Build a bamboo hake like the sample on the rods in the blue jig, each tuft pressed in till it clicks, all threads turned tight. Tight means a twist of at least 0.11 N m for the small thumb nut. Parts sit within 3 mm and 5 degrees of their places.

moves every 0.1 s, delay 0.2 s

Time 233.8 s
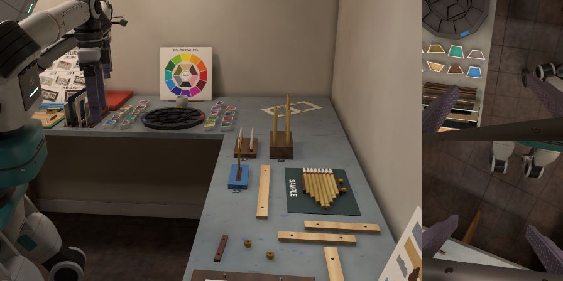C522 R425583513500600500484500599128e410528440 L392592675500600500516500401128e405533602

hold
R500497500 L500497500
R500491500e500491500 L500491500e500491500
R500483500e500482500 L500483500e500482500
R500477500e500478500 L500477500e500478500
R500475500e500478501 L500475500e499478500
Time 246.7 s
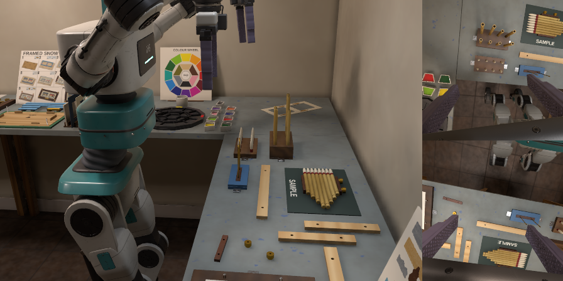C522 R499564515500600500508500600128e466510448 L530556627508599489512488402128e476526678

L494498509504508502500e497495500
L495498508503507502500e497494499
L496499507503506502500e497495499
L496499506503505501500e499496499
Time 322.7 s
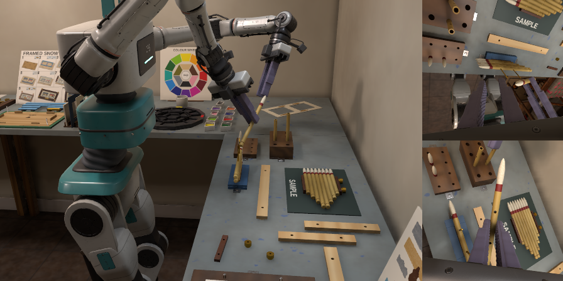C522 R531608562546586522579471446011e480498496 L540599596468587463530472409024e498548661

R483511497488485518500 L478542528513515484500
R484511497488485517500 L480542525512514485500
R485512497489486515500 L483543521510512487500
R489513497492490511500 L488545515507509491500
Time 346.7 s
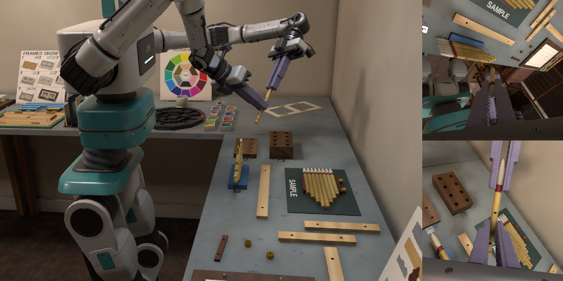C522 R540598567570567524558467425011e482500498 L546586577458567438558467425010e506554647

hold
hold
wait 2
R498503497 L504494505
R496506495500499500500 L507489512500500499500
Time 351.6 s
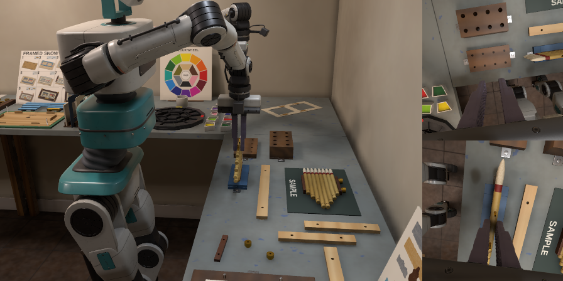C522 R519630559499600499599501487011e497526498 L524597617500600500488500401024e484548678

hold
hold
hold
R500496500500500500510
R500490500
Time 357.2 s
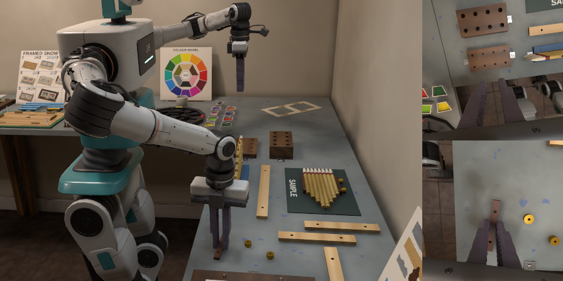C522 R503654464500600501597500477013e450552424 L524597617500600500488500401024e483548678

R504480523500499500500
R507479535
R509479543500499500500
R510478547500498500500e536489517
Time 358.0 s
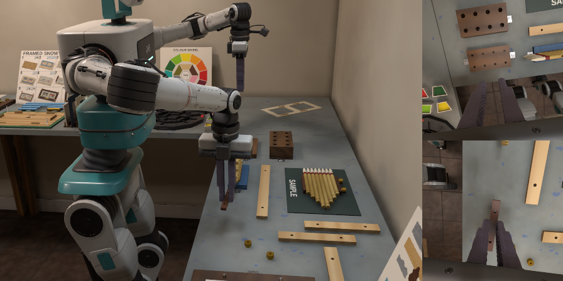C522 R508635493500600500598500480013e466546432 L524597617500600500488500401024e483548678

R509479548501499500500
R509479548500498500500e531486535
R510478548500498500500
R510478549
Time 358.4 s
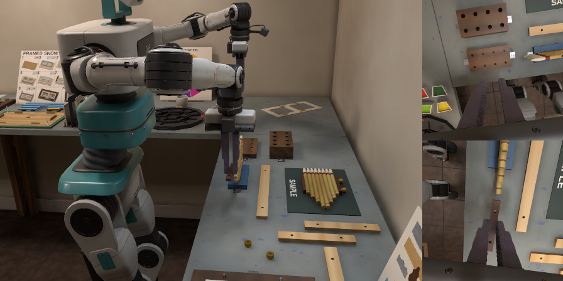C522 R511626514500600500598500482013e481541445 L524597617500600500488500401024e483548678

R510481548501499500500
R510485549501498500500
R510489549
R510496547500498499500
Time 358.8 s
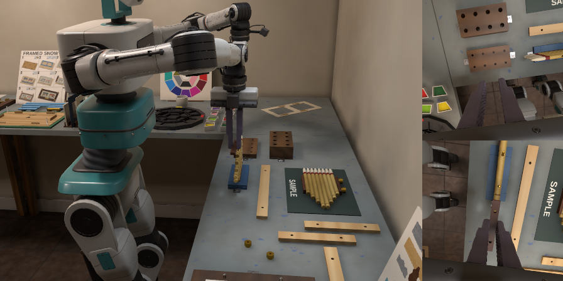C522 R515617536500600500599500484013e492536464 L524597617500600500488500401024e483548678

R509502542e512500540
R506509530
R504513517
R502512507
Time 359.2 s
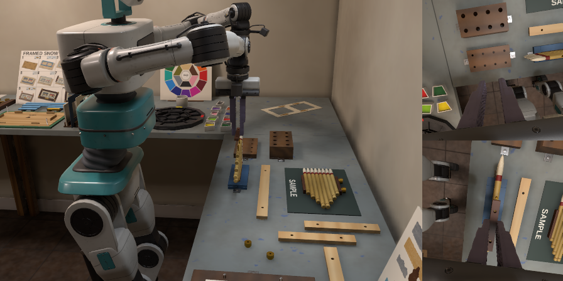C522 R518616556500600499599500487013e499536483 L524597617500600500488500401024e483548678

R501509501
hold
hold
R500500500
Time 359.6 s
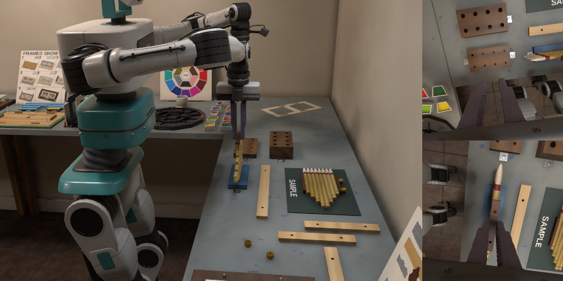C522 R519621559500600500599500487013e500538488 L524597617500600500488500401024e483548678

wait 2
R500501500
R500503500
R500506499
R500507499
R500507500
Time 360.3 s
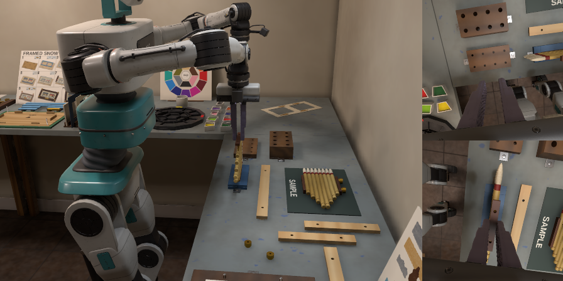C522 R519622559500600500599500487013e500539488 L524597617500600500488500401024e483548678

R500507500
R500505500
hold
hold
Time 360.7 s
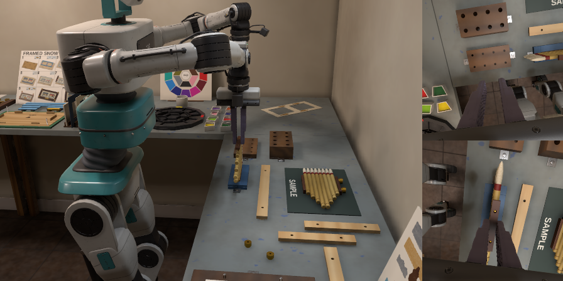C522 R519625559500600500599500487013e500540488 L524597617500600500488500401024e483548678

hold
R500499500500499500500
R500500500
R500502500
R500505500
R500506500
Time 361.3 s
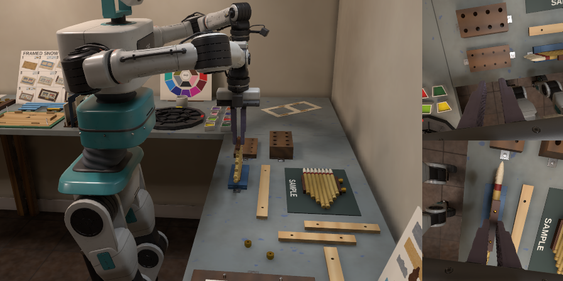C522 R519625559500600500599500488013e500541488 L524597617500600500488500401024e483548678

R500508500
hold
hold
R499505500
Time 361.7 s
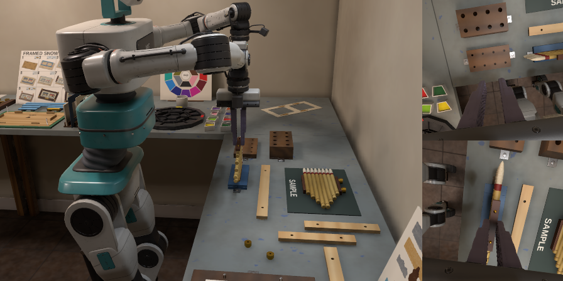C522 R519626559501600500599499488013e500541488 L524597617500600500488500401024e483548678

R499502500
R500500500
R500497500
hold
R500498500
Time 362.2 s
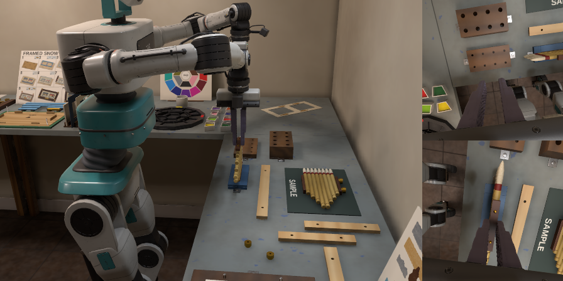C522 R519625559500600500599500488013e500541488 L524597617500600500488500401024e483548678

hold
hold
R500501499
hold
R500504499
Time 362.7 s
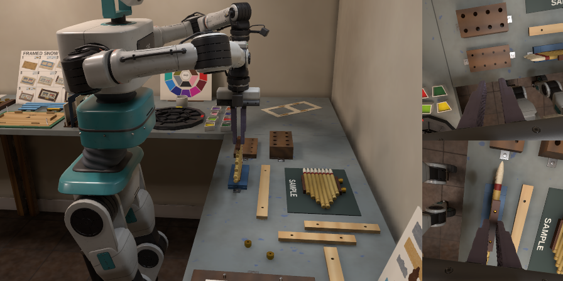C522 R519625559500600500599500488013e500541488 L524597617500600500488500401024e483548678

R500506500
R500506500
R500508500
hold
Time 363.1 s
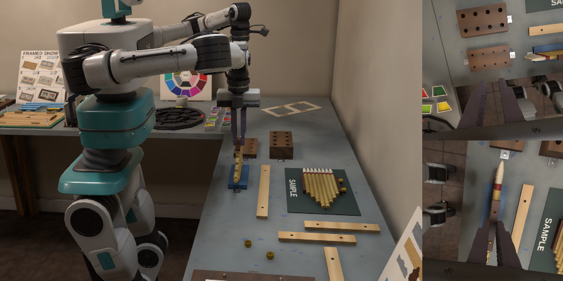C522 R519626559500600500599500488013e500541488 L524597617500600500488500401024e483548678

R499509500
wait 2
R499506500
R499503500
R500500500
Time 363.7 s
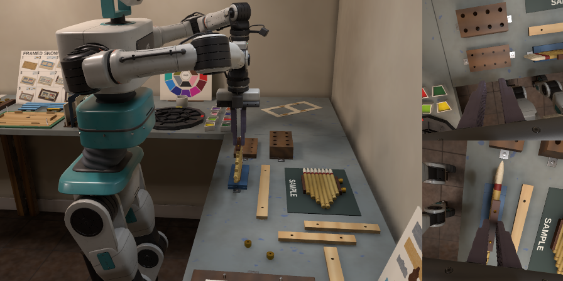C522 R519626559501600500599499487013e500541488 L524597617500600500488500401024e483548678

R500497500
hold
R500498500
hold
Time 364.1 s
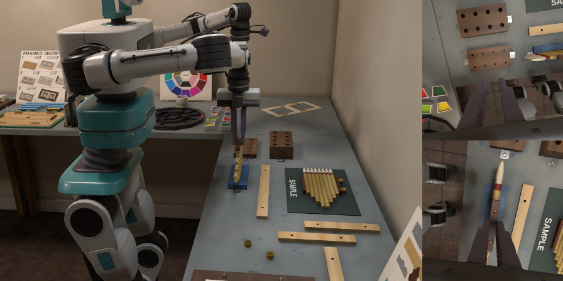C522 R519625559500600500599500488013e500541488 L524597617500600500488500401024e483548678

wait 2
R500502500
R500504500
R500506500
R500506500
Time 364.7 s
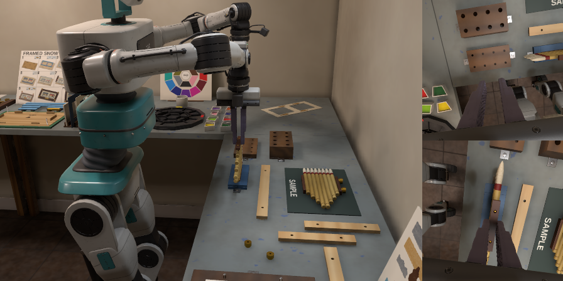C522 R519625559500600500599500488013e500541488 L524597617500600500488500401024e483548678

R499508500
hold
hold
R500506500
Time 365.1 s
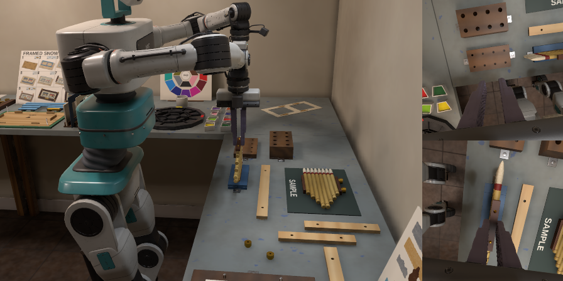C522 R519626559501600500599499487013e500541488 L524597617500600500488500401024e483548678

R500503500
R499500500
R499497500
hold
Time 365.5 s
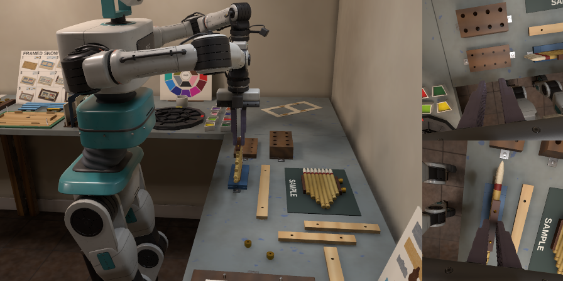C522 R519625559500600500599500487013e500541488 L524597617500600500488500401024e483548678

R500498500
hold
hold
R501501499
hold
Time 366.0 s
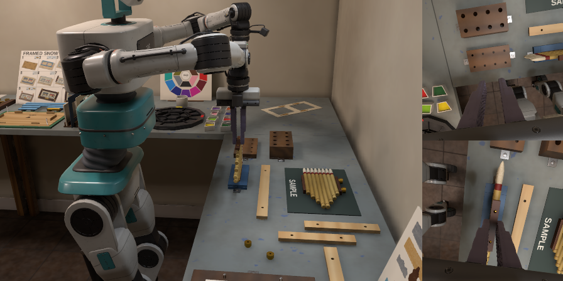C522 R519625559500600500599500488013e500541488 L524597617500600500488500401024e483548678

R500504499
R500506500
R500506500
R500508499
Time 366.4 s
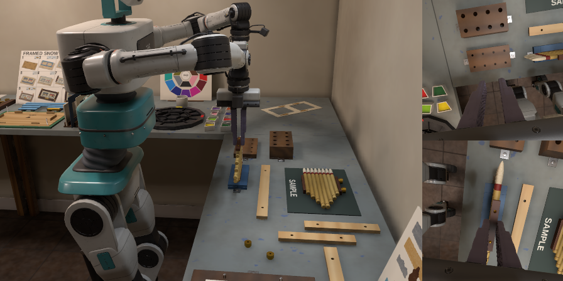C522 R519625559500600500599500488013e500541488 L524597617500600500488500401024e483548678

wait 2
R499505499
R499503500
R499500500
R499497500
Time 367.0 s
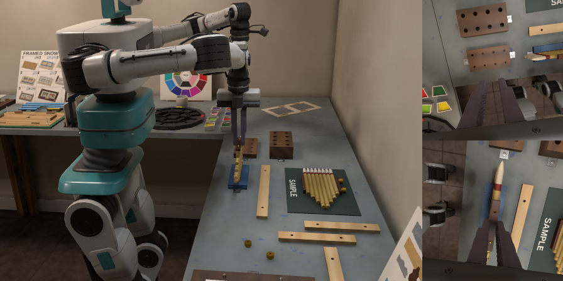C522 R519626559501600500599499488013e500541488 L524597617500600500488500401024e483548678

hold
R500498500
hold
hold
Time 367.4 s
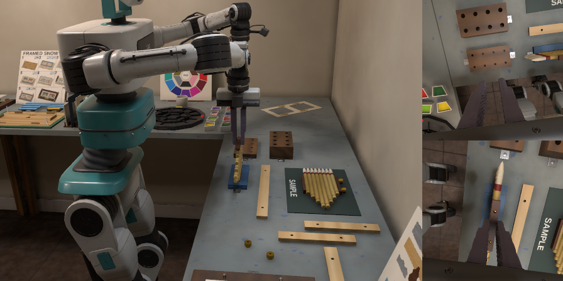C522 R519625559500600500599500488013e500541488 L524597617500600500488500401024e483548678

R500500499
R500502499
R500504499
R500506499
R500506499
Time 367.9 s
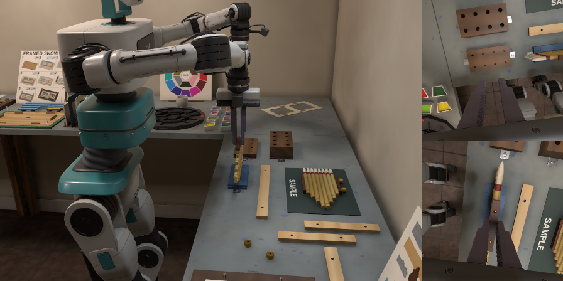C522 R519625558500600500599500488013e500541487 L524597617500600500488500401024e483548678

R500508499
hold
hold
hold
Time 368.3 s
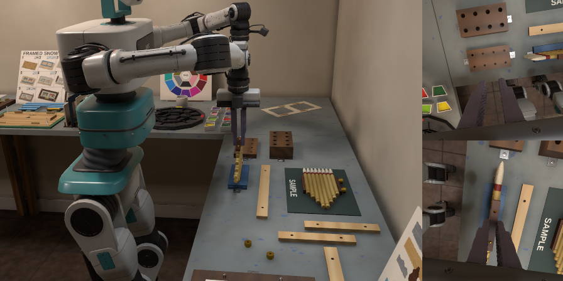C522 R519626559501600500599499488013e500541488 L524597617500600500488500401024e483548678

R499506499
R499503499
R499500499
R499497500
hold
R500498500
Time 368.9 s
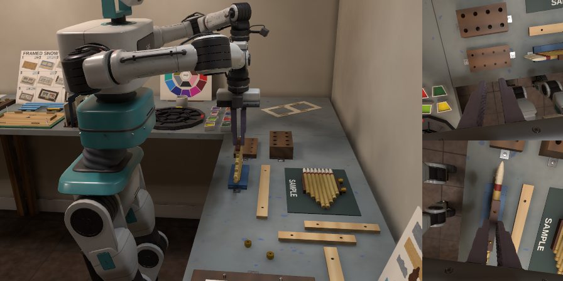C522 R519625558500600500599500488013e500541487 L524597617500600500488500401024e483548678

hold
hold
R500501500
R501502500
R501504500
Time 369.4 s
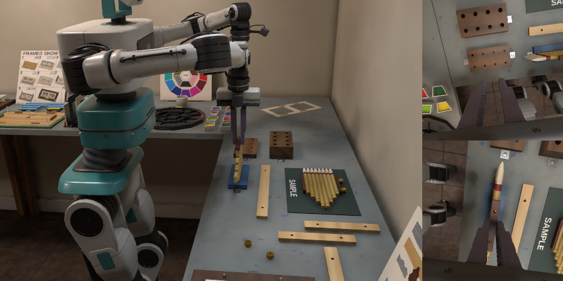C522 R519625558500600500599500488013e500541487 L524597617500600500488500401024e483548678

R500505500
R500506500
R499508500
R499509500
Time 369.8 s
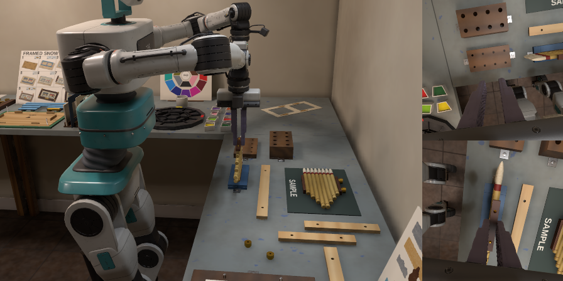C522 R519626559501600500599499488013e500542488 L524597617500600500488500401024e483548678

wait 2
R499506499
R499503499
R499500499
R499497499
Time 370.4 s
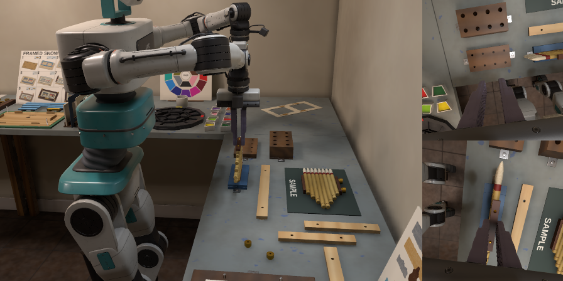C522 R519626559501600500599499488013e500542488 L524597617500600500488500401024e483548678

hold
R500498500
hold
hold
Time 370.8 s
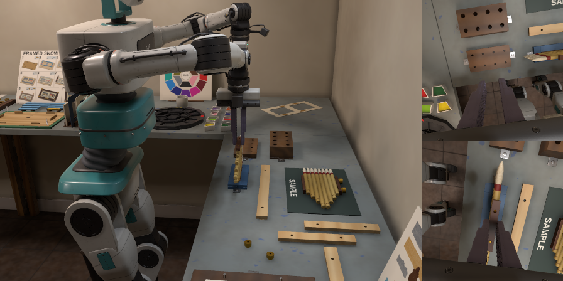C522 R519625558500600500599500488013e500541487 L524597617500600500488500401024e483548678

hold
R500502499
R500504499
R500506499
R500507499
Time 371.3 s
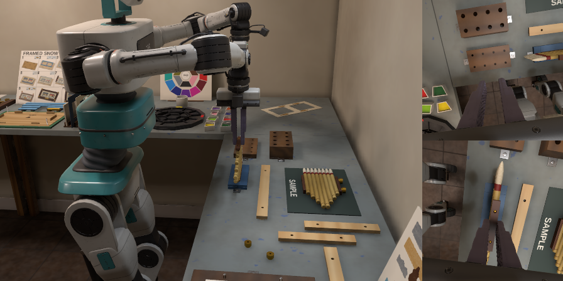C522 R519625558500600500599500488013e500541487 L524597617500600500488500401024e483548678

R500508499
hold
R499509498
hold
hold
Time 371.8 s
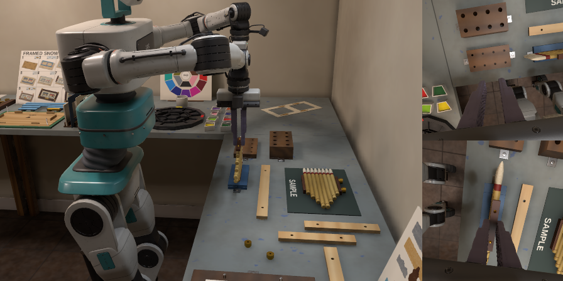C522 R519626559501600500599499488013e500542488 L524597617500600500488500401024e483548678

R499506498
R499503499e500499501
R499500499e499496499
R499497499
R499497499
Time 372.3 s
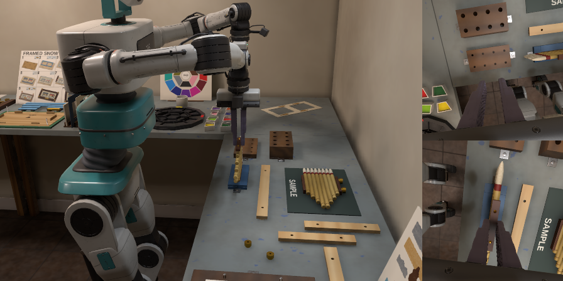C522 R519626559501600500599500488013e500541487 L524597617500600500488500401024e483548678

hold
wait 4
R499501499
R499504499
R500506499
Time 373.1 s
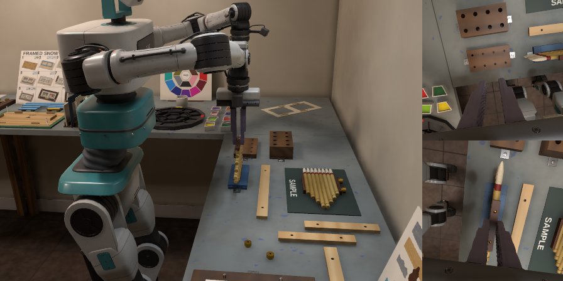C522 R519625558500600500599500488013e500540487 L524597617500600500488500401024e483548678

R500507499
R500508498
hold
hold
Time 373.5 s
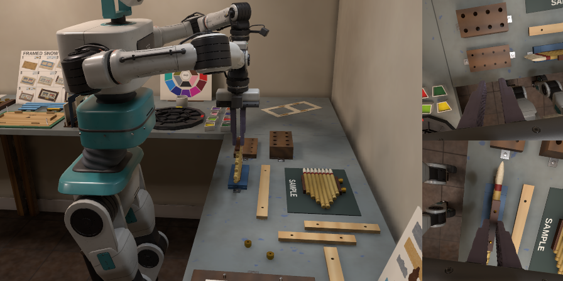C522 R519626559501600500599499488013e500541487 L524597617500600500488500401024e483548678

R500506498
R500503498
R500500498
R500497498
hold
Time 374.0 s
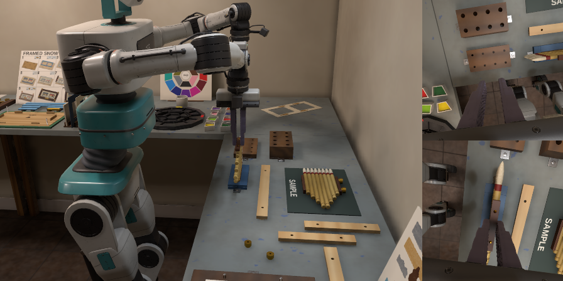C522 R519626559500600500599500488013e500541487 L524597617500600500488500401024e483548678

hold
hold
R500500499
R500501499
R500503499
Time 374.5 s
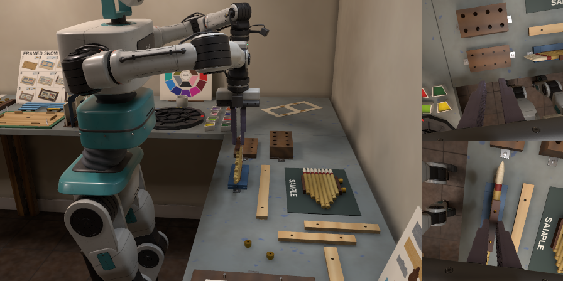C522 R519625558500600500599500488013e500540487 L524597617500600500488500401024e483548678

R500506499
R500507499
R500508497
R500509497
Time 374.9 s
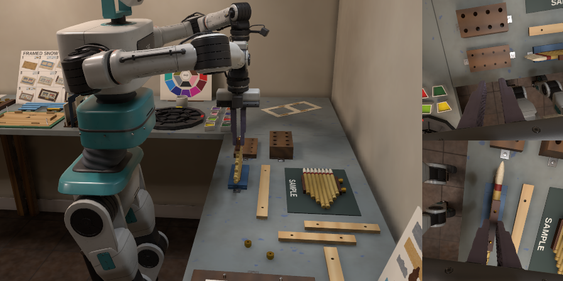C522 R519625558501600501599500488013e500541487 L524597617500600500488500401024e483548678

hold
hold
R499506497
R499503497
R499500497
